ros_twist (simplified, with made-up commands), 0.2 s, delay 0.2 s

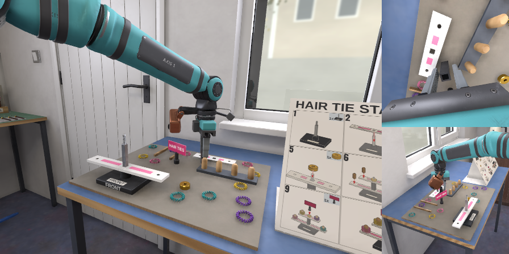R 766 -342 812, 0 0 -100, -87 -49 0, 34. Camera 124 -531 1059, 91 35 -23, 36 -93 3

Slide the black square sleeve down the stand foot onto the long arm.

twist: {linear: {x: -0.003, y: 0.000, z: 0.063}, angular: {x: 0.00, y: 0.00, z: 0.00}}
gripper: {position: 0.000}
